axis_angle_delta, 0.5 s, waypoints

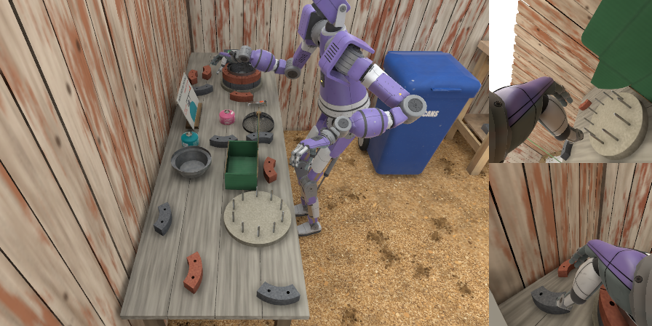R 525 -477 170, 65 -1 -76, 25 -94 23, 75, tips 15 2 124, 21 92 125, 4 91 125, -12 93 122. L 301 498 220, 45 42 -79, -84 -10 -53, 61, tips 15 -9 124, 21 -85 126, 4 -85 125, -12 -85 122. Base. Camera 691 1423 1109, -13 -73 -67, -98 18 1

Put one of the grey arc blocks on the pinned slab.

right position: 7.8 -0.1 -9.0; rotation: 0.16 0.12 -0.98 0.5; gripper: 7.4; thumb: 0.0 0.0 0.1; index: 0.0 0.0 0.0; middle: 0.0 0.0 0.0; ring: 0.0 0.1 0.0
left position: 0.0 0.0 0.0; gripper: 6.2; thumb: 0.0 0.0 0.0; index: 0.0 -0.1 -0.1; middle: 0.0 0.1 0.0; ring: 0.0 0.0 0.0
base: 0.0 0.0 0.0
